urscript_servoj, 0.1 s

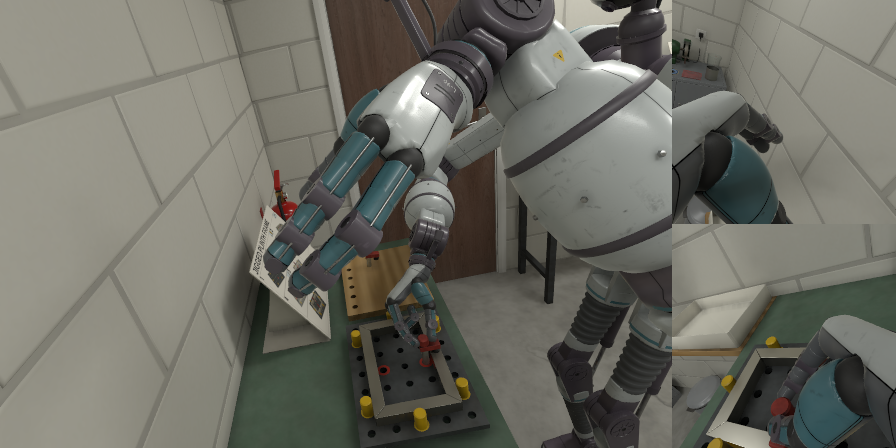R joints 59 37 -79 114 29 -37 101, 561 139 955, -15 77 -62, 99 11 -10, 6, tips 21 40 153, 23 78 154, 9 56 79. L joints 65 51 -14 114 16 -107 105, 708 501 1462, 81 -5 -59, -9 -99 -5, 119, tips 21 14 152, 30 -130 154, 6 -130 154. Torso joints 557. Base. Camera 676 799 1596, 3 -90 -44, -98 7 -19
servoj([1.0351, 0.6494, -1.3824, 1.9817, 0.5103, -0.6452, 1.7673]) # right
rq_move(241) # right
set_thumb([0.021, 0.040, 0.153]) # right
set_index([0.023, 0.078, 0.154]) # right
set_middle([0.009, 0.056, 0.079]) # right
servoj([1.1430, 0.8836, -0.2447, 1.9903, 0.2817, -1.8728, 1.8242]) # left
rq_move(0) # left
set_thumb([0.021, 0.014, 0.152]) # left
set_index([0.030, -0.130, 0.154]) # left
set_middle([0.006, -0.130, 0.154]) # left
set_torso([0.557])
set_base([0.000, 0.000, 0.0000])

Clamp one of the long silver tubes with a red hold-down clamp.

servoj([1.0268, 0.6487, -1.3815, 1.9787, 0.5035, -0.6416, 1.7666]) # right
rq_move(255) # right
set_thumb([0.027, 0.063, 0.145]) # right
set_index([0.027, 0.054, 0.146]) # right
servoj([1.1425, 0.8838, -0.2443, 1.9912, 0.2819, -1.8731, 1.8245]) # left
set_thumb([0.021, 0.013, 0.152]) # left
set_base([0.000, 0.000, 0.0002])
